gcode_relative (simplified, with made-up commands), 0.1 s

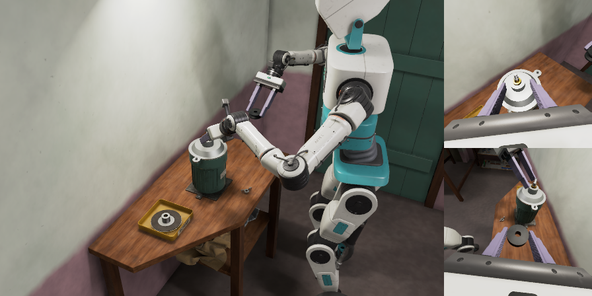R 408 -108 261, 32 64 -69, 90 -45 0, 58. L 551 119 262, 50 -54 -68, -74 -67 -1, 66. Base. Camera 204 1543 1252, 17 -80 -58, -98 -20 -1

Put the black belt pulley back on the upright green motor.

T1 G91 G1 X10.6 Y14.0 Z14.5 A0.1 B0.2 C0.9 S47.6
T2 G91 G1 X-14.8 Y0.9 Z2.2 A1.6 B1.3 C-0.4 S65.5
